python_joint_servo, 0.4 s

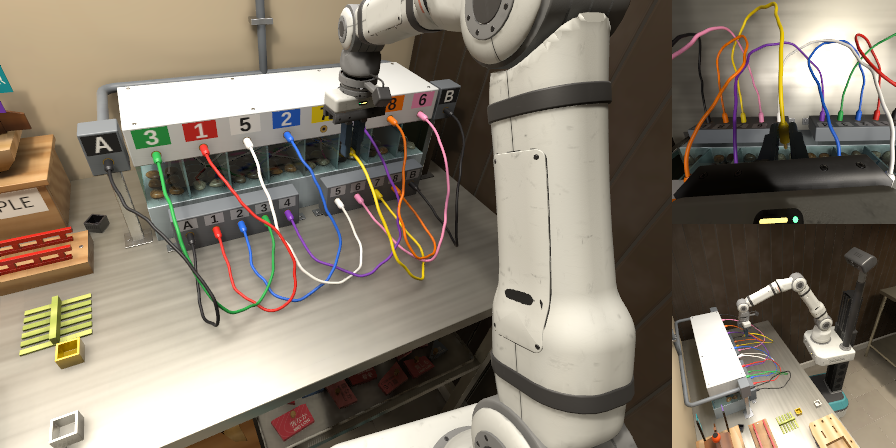R joints -1 28 85 0 67 -12, 635 15 229, 0 0 -100, -23 97 0, 13. Torso joints 508. Base. Camera -1 259 615, 71 -25 -65, -28 -96 7
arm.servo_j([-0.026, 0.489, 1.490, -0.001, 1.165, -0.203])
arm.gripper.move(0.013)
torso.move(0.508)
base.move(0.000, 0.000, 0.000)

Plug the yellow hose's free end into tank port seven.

arm.servo_j([-0.048, 0.676, 1.188, 0.003, 1.267, -0.119])
arm.gripper.move(0.000)
